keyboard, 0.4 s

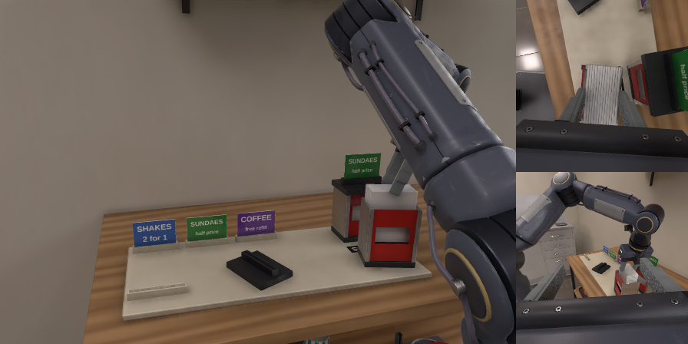R 515 94 629, -97 7 22, 21 -9 97, 110. L 276 262 800, -35 94 0, 1 0 100, 48. Base. Camera 442, 0 28 96, 100 -1 0

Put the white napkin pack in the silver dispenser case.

L> f21 x10
